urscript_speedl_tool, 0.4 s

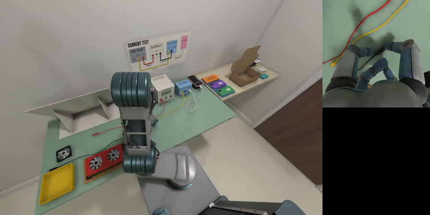R -98 708 388, -7 100 -4, 45 0 -89, 26, tips 0 -22 157, 45 0 157, 0 22 157, 20 0 113. Base. Head -28 51. Camera 736, 0 78 62, 100 0 0

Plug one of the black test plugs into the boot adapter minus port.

speedl(in_tool([0.001, 0.000, 0.016, 0.00, 0.00, 0.00]), a=5)
rq_move(215)
set_thumb([0.000, 0.000, 0.000])
set_index([0.000, 0.000, 0.000])
set_middle([0.000, 0.000, 0.000])
set_ring([0.003, 0.000, -0.023])
set_base([0.000, 0.000, 0.000])
set_head([0.00, 0.00])
